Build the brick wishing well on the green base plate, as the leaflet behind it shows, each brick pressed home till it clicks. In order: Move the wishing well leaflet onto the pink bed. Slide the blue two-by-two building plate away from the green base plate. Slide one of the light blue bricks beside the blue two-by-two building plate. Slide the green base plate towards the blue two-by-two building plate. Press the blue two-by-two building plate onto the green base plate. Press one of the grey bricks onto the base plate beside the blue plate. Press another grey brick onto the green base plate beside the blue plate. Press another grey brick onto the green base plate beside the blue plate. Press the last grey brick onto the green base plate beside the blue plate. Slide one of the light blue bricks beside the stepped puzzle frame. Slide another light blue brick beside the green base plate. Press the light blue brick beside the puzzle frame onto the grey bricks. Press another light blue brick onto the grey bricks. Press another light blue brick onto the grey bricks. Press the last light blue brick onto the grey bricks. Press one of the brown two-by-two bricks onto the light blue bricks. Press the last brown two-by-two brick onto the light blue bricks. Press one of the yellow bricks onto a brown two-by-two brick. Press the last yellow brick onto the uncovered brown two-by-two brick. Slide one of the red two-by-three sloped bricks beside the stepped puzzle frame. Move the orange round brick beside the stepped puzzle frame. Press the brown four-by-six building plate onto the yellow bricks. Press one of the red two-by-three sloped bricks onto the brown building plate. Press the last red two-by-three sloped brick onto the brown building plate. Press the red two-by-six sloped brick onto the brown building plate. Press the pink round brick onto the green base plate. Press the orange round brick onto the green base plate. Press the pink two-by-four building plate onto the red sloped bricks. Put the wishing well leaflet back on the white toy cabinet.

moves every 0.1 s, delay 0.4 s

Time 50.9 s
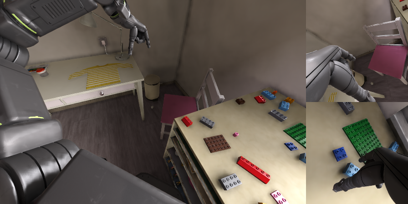C549 R651605272482595477582528550051t525500606i513590604m505537566r491534561l480533559e624551196 L487543359500600500428500430060t513511603i513411604m505464563r492466556l482467550e407523309 E523548

E441495
E407492
E378490
E359489
E351488
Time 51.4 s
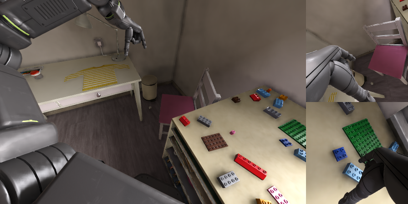C549 R650605277483595476580528553061t513490603i513589604m505537563r492534556l482533550e625551200 L483543359500600500430500428060t513511603i513411604m505464563r492466556l482467550e405523306 E521548

E356489
E374490
E402492
E438495
hold
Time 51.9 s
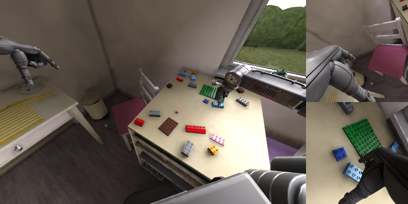C546 R584607362502595470527528592061t513490603i513589604m505537563r492534556l482533550e615553287 L404544317500600500493500400060t513511603i513411604m505464563r492466556l482467550e378525227 E481545

hold
hold
hold
hold
hold
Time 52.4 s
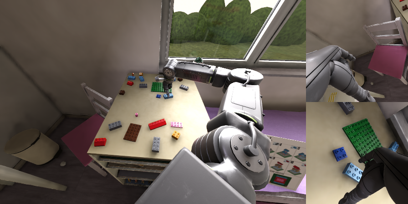C544 R523607385514595474488528595061t513490603i513589604m505537563r492534556l482533550e581553329 L376545270500600500534500406060t513511603i513411604m505464563r492466556l482467550e389525177 E457543

R492497504503497502500t500505501i500498500
R482496509507494504500t500509499i500493502
R473504515513487508500t500513494i500489496
R470515517518483512500t500513488i500485489
R476525514517482513500t500509492i499490492
R484527508514486511500t500505499i500496499m500500498r500500499l500500499
R492520503508491507500t500501497i500500497m500500499r500500499l500500499
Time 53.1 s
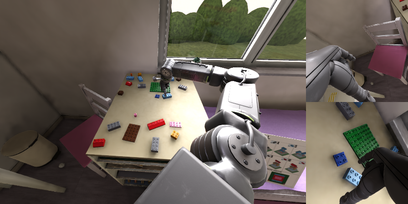C544 R517607387513597479482523596051t513497604i513585605m505537563r492534556l482533550e579553331 L376545269500600500535500406060t513511603i513411604m505464563r492466556l482467550e390525176 E456543

R497510500504496504500t500502498i501498498
Rt500505498i501494498m500500498r500500499l500500499
Rt500499499i500500498m500500501r500500501l500500501
Rt500501499i500498498m500499500r500500501l501500500
R500499499500499500500t499497499i499503498m500500501l500500501
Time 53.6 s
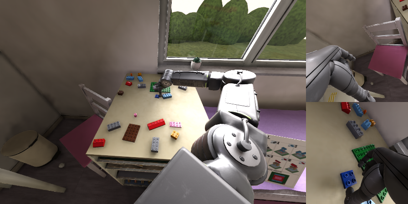C544 R509616393501600500460501592033t513509594i513571596m505537562r492534555l482533549e579555330 L376545269500600500535500406060t513511603i513411604m505464563r492466556l482467550e390525176 E456543

R500499499501495500500i499502499
R500498499501490501500
hold
hold
R501499499500498500500
hold
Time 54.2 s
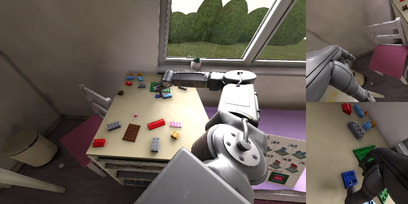C544 R509616393500600501458500591032t513509592i513570593m505537562r492534555l482533550e580555330 L376545269500600500535500406060t513511603i513411604m505464563r492466556l482467550e390525176 E456543

hold
R500499499
R500500499t501503498i501497498
R500504499t501505498i501495498
R500509498
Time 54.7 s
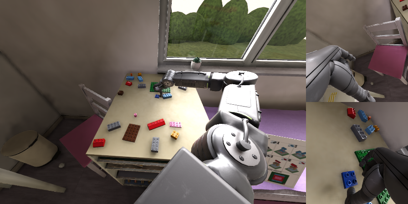C544 R509616393499600501451499587033t512508592i512571593m505537562r492534555l482533550e581556330 L376545269500600500535500406060t513511603i513411604m505464563r492466556l482467550e390525176 E456543

R500510498t500506499i500495500
R500509499i500495501
R500505499
R500503499t501502500i501495500
R500501499i501495500
Rt501502501i501495500
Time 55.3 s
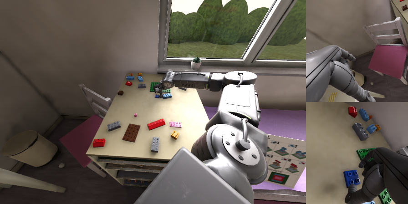C544 R508618393499600501451499587026t513513590i513566591m505537562r492534555l482533550e580556330 L376545269500600500535500406060t513511603i513411604m505464563r492466556l482467550e390525176 E456543

Rt500503500i500495500
Rt500501500i500498499
Rt500503499i500496498m500500498r500500498l501500498
R501499500m500500497
R502492505t500505499i501495499r500500497
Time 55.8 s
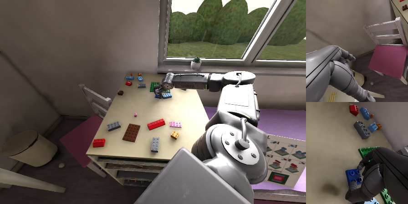C544 R508620393499600501451499587018t514517590i514558592m505537562r492534555l482533550e580556330 L376545269500600500535500406060t513511603i513411604m505464563r492466556l482467550e390525176 E456543

R503485513500499500500m500500498l500500498
R507480529500495500500i501494498m500500498r500500498
R510481544500491500500m500500497r500500498l500500498
R513487555500488500500r500500498l500500498
R513495558501488500500t500505498i501493498m500500497r500500498
R511501551501490500500t500506497i501493497r500501498l501501498
R509506539501493500500t500507497i501492496m500500498
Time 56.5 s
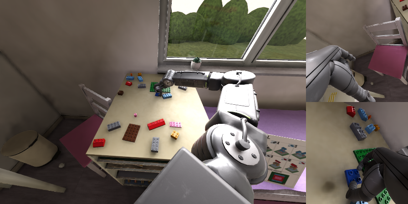C544 R509617397500600501450499586016t514519591i514558592m505537558r492534552l482533547e579555331 L376545269500600500535500406060t513511603i513411604m505464563r492466556l482467550e390525176 E456543

R506505522t501508497i502491496m500501498r500501498
Rt500509497i502490496l500501499
hold
R500499499501500500500t500506498i501492497r499501499
Rt500503498i501494498l500500499
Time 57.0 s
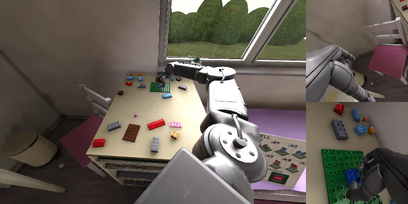C544 R514614418499600500437500578016t514519591i514558592m505537555r492534549l482534545e566556338 L376545269500600500535500406060t513511603i513411604m505464563r492466556l482467550e390525175 E456543

R500500499m500500501l499500500
R501501499500499502500r500501501l500500501
R501503499499499503500r500500501
R501504499499499503500
R501504499
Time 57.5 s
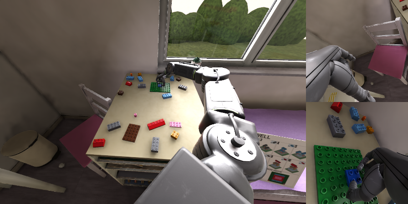C544 R515616422499600500436499577017t514519591i514558592m505538553r491535548l482535543e563557339 L376545269500600500535500406060t513511603i513411604m505464563r492466556l482467550e390525176 E456543

R501502499
R501501499
Ri500494498m500499501
R499501500t500504499
R499501499t500505498i501493497
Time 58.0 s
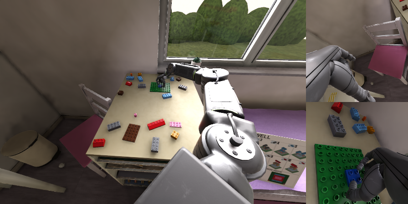C544 R515617422496600499435498576017t514519591i515558592m505538554r491535549l482535544e563558339 L376545269500600500535500406060t513511603i513411604m505464563r492466556l482467550e390525176 E456543

R499502498t500506498i501492497m500500499r500501499l500500499
R500506498i502491497m500501498
R501511498t501508497i502490496
R501515499r500500499
R501516499
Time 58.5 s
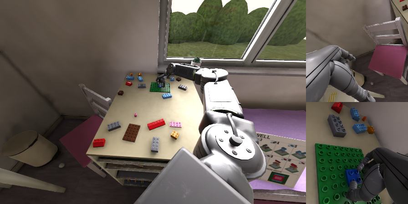C544 R515617422496600500435498576016t514519591i514558592m505537555r491535549l482535544e562558340 L376545269500600500535500406060t513511603i513411604m505464563r492466556l482467550e390525176 E456543

R500516499
hold
R500509500
R501503500e500495500
R501500500
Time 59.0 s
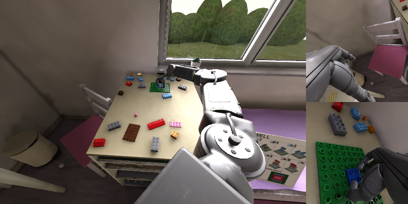C544 R515619423496600500435497576017t514519589i515559591m505538553r491536547l482535543e562559341 L376545269500600501535501406060t513511603i513411604m505464563r492466556l482467550e390525177 E456543

R501498499
hold
hold
hold
Rt500509497
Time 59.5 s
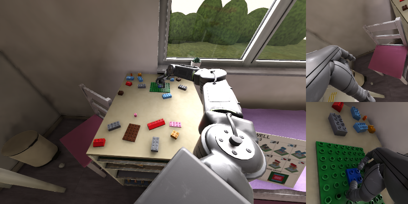C544 R515619423496600500435497576017t514519590i515559591m505538553r491536547l482535543e562558340 L375545269500600500535500406060t513511603i513411604m505464563r492466556l482467550e390525176 E456543

hold
R500499499t500507498i501492498
R500498499t500502499i500497499
R501496499t500499500i500501500
R504491499t500498500
R510484498500502500500t500497500i500503500
R524481496500506500500t499494500i499507500m500499503r500499502l500499502
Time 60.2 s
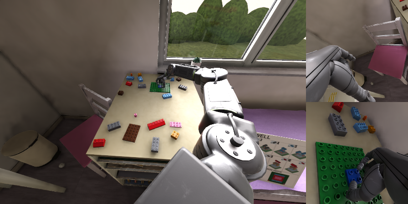C544 R515619422496600500435498576017t514519591i515558592m505538553r491536547l482535543e562558340 L376545269500600500535500406060t513511603i513411604m505464563r492466556l482467550e390525176 E456543

R538480495500511500500t499491501i499511501m500499506r500499503l500499503
R550484494500516499500i498509501m500498506
R556488494500520499500m500500505r500499505l501498503
R558494493500523498500m500500504l501498503
R558497493500524498500r500499504
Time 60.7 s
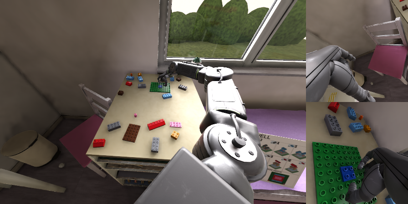C544 R520614421496600500438498578024t513514591i514563592m505537554r492535548l481534544e566556338 L376545269500600500535500406060t513511603i513411604m505464563r492466556l482467550e390525175 E456543

R557501493500522498500
R553504494500519499500r500500502l500501501
R544507495500514499500
R533507496500510499500
R519505497l500500501
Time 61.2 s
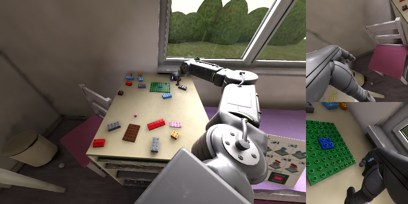C544 R544610419498600500465499594033t513508592i512570593m505536562r492534554l482532549e580555330 L376545269500600500535500406060t513511603i513411604m505464563r492466556l482467550e390525176 E456543

hold
hold
R500499499
hold
R500500499t500503499i500498499
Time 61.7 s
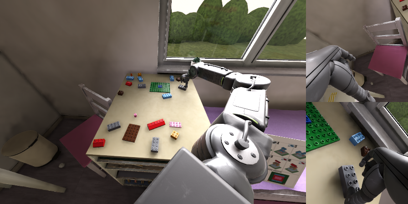C544 R560613418499600501482499598033t513508592i512570593m505536562r492534556l482533550e587556324 L375545269500600500535500406060t513511603i513411604m505464563r492466556l482467550e390525176 E456543

R499504500t501505499i501495499
R499508501501499500500
R499509501t500504499
R500507500t500505500i500495500
R500505499t500504500i500495500
R500503498i500495500
Ri501495500
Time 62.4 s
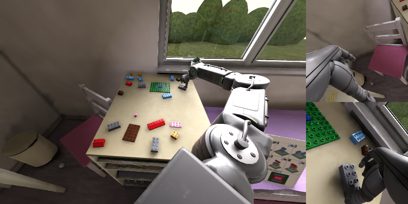C544 R560615418500600501482499598027t513512591i513566592m505536562r492534556l482532550e586556325 L376545269500600500535500406060t513511603i513411604m505464563r492466556l482467550e390525176 E456543

Rt500501500i501495500
Rt500497500i501495500
Rt500500499i500499499
Rt500505499i500497498m500500499r500500499l501500499
R500498499m500500498r500500497l501501498
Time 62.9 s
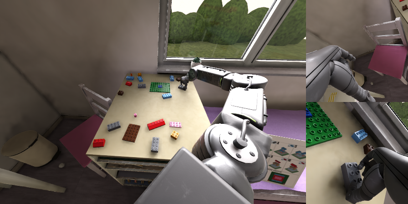C544 R560617418500600501481499598019t513517591i514560592m505536562r492534556l482532550e586557325 L376545269500600500535500406060t513511603i513411604m505464563r492466556l482467550e390525176 E456543

R495491501500499500500t501505499i501496499m500500497l501500498
R487483503500497500500l500500498
R470478507500491500500t501505498i501494498m500500498r500500498l500500498
R455477511500484500500t500505498i501492497m500500498r500500498
R442482515500478500500
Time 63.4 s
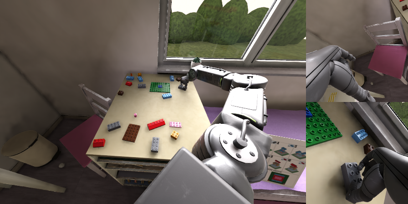C544 R560617418500600501481499598017t513518591i514558591m505537561r492534555l482533549e586557325 L376545269500600500535500406060t513511603i513411604m505464563r492466556l482467550e390525176 E456543

R437488516500475500500t499507498i501491497m500500497r500500498l500501498
R436495516501474500500e450497529 Le500500501
R439501515501476500500t500508497i502490496m500500497r500500498
R448504513501481500500
R461507509501487500500m500501498r500501498l500501498
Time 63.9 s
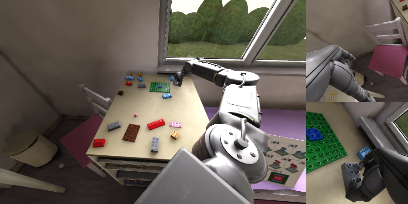C544 R549610421500600501469499595016t515519591i514558592m505537558r492534552l482533546e579555330 L375545269500600500535500406060t513511603i513411604m505464563r492466556l482467550e390525176 E456543

R477505505
hold
R498500499
Rr500501499
R500499499500500500500
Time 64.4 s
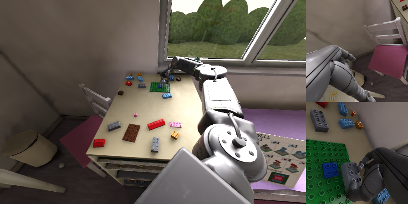C544 R522610429500600501437499578016t514519591i514558592m505537554r492534549l482534544e559556341 L376545269500600500535500406060t513511603i513411604m505464563r492466556l482467550e390525175 E456543

hold
R500499499
hold
hold
R501501498500499502500
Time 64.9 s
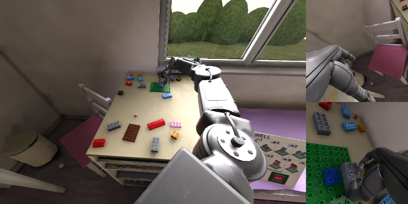C544 R519611429499600501436499577017t514519591i515558592m505538553r492535547l482535543e556557342 L376545269500600500535500406060t513511603i513411604m505464563r492466556l482467550e390525175 E456543

R501503499500497503500
R502505499
R501507499
R500506498
R500504497
R501501497
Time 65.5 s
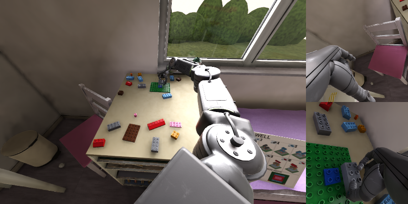C544 R520612430498600501435498576017t514519591i515558592m505538553r492535547l482535543e556558342 L376545269500600500535500406060t513511603i513411604m505464563r492466556l482467550e390525175 E456543

R502501498
R501500499
R499500500
R498501499
R498502497
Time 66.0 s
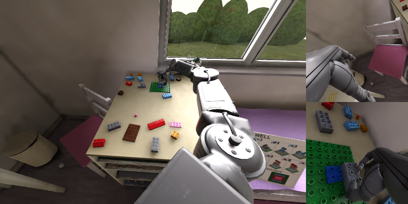C544 R520614429497600501434497575017t514519591i515558592m505538553r492535547l482535543e555559342 L376545269500600500535500406060t513511603i513411604m505464563r492466556l482467550e390525176 E456543

R500506497
R501510498
R501515499
R501517500
R501516500
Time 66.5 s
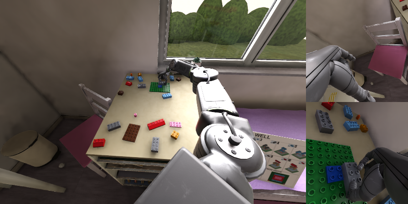C544 R519614429497600501434497575017t514519591i514558592m505538553r492535547l482535543e555559342 L376545269500600500535500406060t513511603i513411604m505464563r492466556l482467550e390525176 E456543

R501513499
R501508500
R501503500
R501500500
R501498499
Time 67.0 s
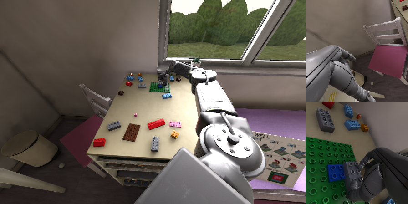C544 R520616430496600502434496575017t514519589i514560590m505538553r492535547l482535543e554561343 L375545269500600501535501406060t513511603i513411604m505464563r492466556l482467550e390525177 E456543

R501498499
hold
hold
hold
R501498499t500504498i500495498
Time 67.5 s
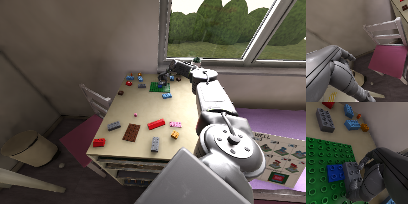C544 R520615430497600501434497575017t514519590i515559591m505538553r492535547l482535543e555560342 L375545269500600500535500406060t513511603i513411604m505464563r492466556l482467550e390525176 E456543

R500496498t500500499i500499500
R496491493t500499500i500501500
R490487485500499500500t499498500i500502500
R481485471500498500500t500496500i500505500m500500501r500500501l500500501e526484492 Le500500500
R472486459500496500500t497491501i499510500m500499505r500498503l501498502
R465489449500495500500t499491502i499510501m500500505r500499505l500498504
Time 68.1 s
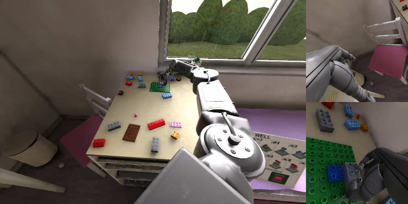C544 R520615429497600501434497575017t514519591i514558592m505538553r492535547l482535543e555560342 L376545269500600500535500406060t513511603i513411604m505464563r492466556l482467550e390525175 E456543

R462491445499493500500i499507501m500500505l500499503
R461492444499493500500t500498500m500500505r500500502l500500502
R461494444499492500500r500500502l500500503
R460495443500491500500l500500502
R460496443500491500500r500500502
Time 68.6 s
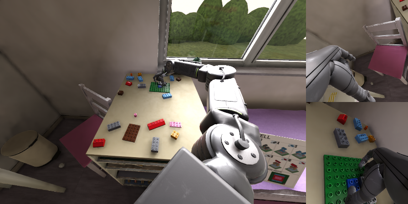C544 R511610417497600501431497572029t512510592i514568592m505537557r492534550l482533545e566554338 L376545269500600500535500406060t513511603i513411604m505464563r492466556l482467550e390525176 E456543

R460497443499490500500r500500502l500500501e498497500
R461498444499490500500e494495503
R461499444499490500500l501500501
R461499444500490500500
R460500444500490500500
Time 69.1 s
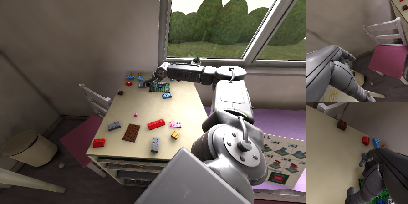C544 R492608392498600501422498563033t512508592i513570593m505537562r492534554l482533549e573553335 L376545269500600500535500406060t513511603i513411604m505464563r492466556l482467550e390525176 E456543

R461501444500491499500
R461502444499491500500e473495511
R461503444499491500500
R461504444500491500500
R461505445500492500500
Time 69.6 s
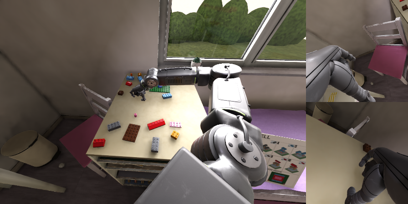C544 R477607370498600501415498552033t512508592i513570593m505537562r492534555l482533550e569552337 L376545269500600500535500406060t513511603i513411604m505464563r492466556l482467550e390525176 E456543

R462507446500493500500
R464508448500494500500
R470509456e460501507
R478508466500497501500e468500504
R488506480e481500502
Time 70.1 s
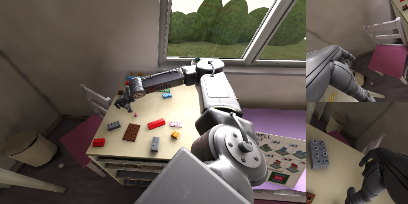C544 R458609344499600501408499540033t512508592i513570593m505537562r492534555l482533550e555550342 L376544269500600500535500406060t513511603i513411604m505464563r492466556l482467550e390525176 E456543

R495503490e492502501
hold
hold
hold
hold
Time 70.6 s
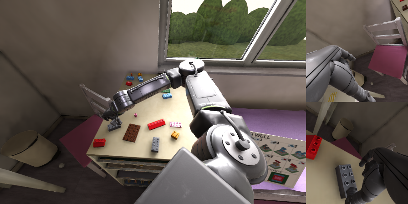C544 R447613329499600501406499535033t512508592i513570593m505537562r492534555l482533550e540551345 L376545269500600500535500406060t513511603i513411604m505464563r492466556l482467550e390525176 E456543

hold
hold
R501500501
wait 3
R502504498499499499500t501503499i500498499
R503509497t501505499i500495499
R503511497
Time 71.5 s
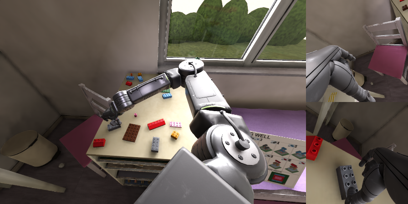C544 R447613329499600501406498535033t512508592i513570593m505537562r492534555l482533550e539551345 L376545269500600500535500406060t513511603i513411604m505464563r492466556l482467550e390525176 E456543

R502509498t500505499
R502506499t501505500i501495500
R501503499i501495500
Ri501495500
Rt500501500i500495500
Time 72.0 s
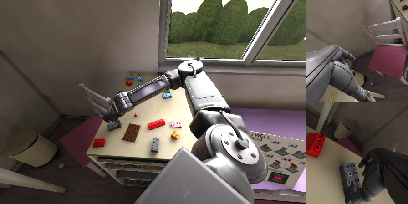C544 R447615329500600500406500534027t513512591i513566592m505537562r492534555l482533550e539552345 L376545269500600500535500406060t513511603i513411604m505464563r492466556l482467550e390525176 E456543

Ri501495500
R501500500t500502500i500495500
Rt500500499i500499499
R502499501t500504499i500497498
R505494505i501496498m500500498r500500498l500500498
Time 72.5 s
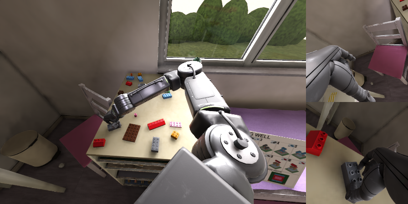C544 R448617328500600500406500534018t514517591i514559592m505537562r492534555l482533550e539553345 L376545269500600500535500406060t513511603i513411604m505464563r492466556l482467550e390525176 E456543

R509487511500501500500t500505499m500500497
R518482523500503500500i501495499r500500497l500500498
R527480535500505500500t500506498i501493498m500500497l500500498
R533482544500506500500r500500498
R536485549500508500500t500507498i501491497m500500497r500500498l500500498e540495491
R538488551500509500500e539495489
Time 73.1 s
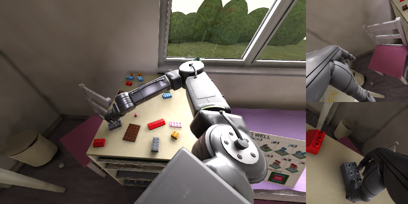C544 R449615330500600500406500534017t514518591i514558591m505537560r492534554l482533548e541552345 L376545269500600500535500406060t513511603i513411604m505464563r492466556l482467550e390525176 E456543

R538490551500510500500t501508497i502490496m500500498r500500498l500501498
R538492551501510500500
R538494551501510499500t501509497m500500498r499501498l500501498
R539496551501511499500
R539497551500511500500
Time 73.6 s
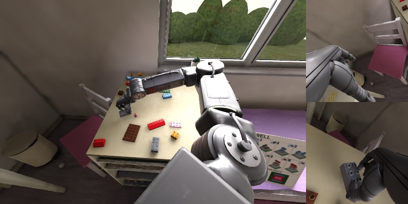C544 R462609348499600500410500543016t514519591i514558592m505537556r492534551l482533546e557550341 L376545269500600500535500406060t513511603i513411604m505464563r492466556l482467550e390525176 E456543

R539498552500512500500m500501499r500501499l500501499
R538499552501511500500
R538501552501511499500e506498496
R538502551501511500500
R538503551501510500500
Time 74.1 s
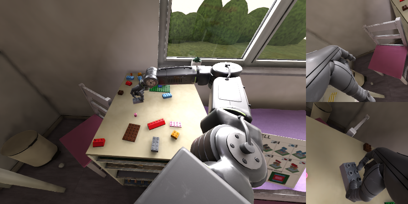C544 R477606368500600500417500555016t514519591i515558592m505537554r491535548l482534543e569551336 L376544269500600500535500406060t513511603i513411604m505464563r492466556l482467550e390525176 E456543

R538504551501510500500
R537506550501508499500
R535508547501507499500
R529509539501506500500
R522508529501504500500
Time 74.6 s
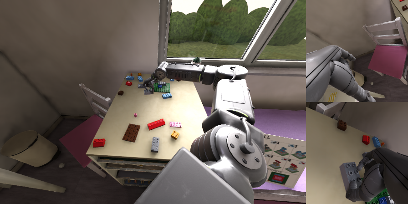C544 R495607393499600500428500569017t514519591i515558592m505538553r492535548l482535543e573552335 L376545269500600500535500406060t513511603i513411604m505464563r492466556l482467550e390525176 E456543

R513505517
hold
hold
hold
hold
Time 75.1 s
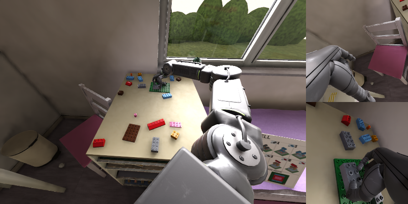C544 R508610411499600500435500576017t514519591i515558592m505538553r492535548l482535543e569554336 L376545269500600500535500406060t513511603i513411604m505464563r492466556l482467550e390525175 E456543

hold
hold
R499499498
hold
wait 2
R500501499500504503500
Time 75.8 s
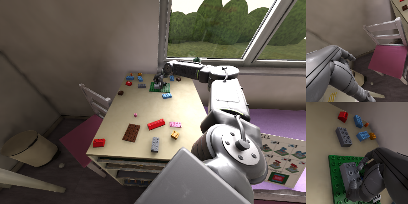C544 R510611414500600500436500577017t514519591i515558592m505538553r492535548l482535543e568554337 L376545269500600500535500406060t513511603i513411604m505464563r492466556l482467550e390525175 E456543

R500503499499507505500
R500505499499507504500
R500506499
R500506499
R501505499
hold
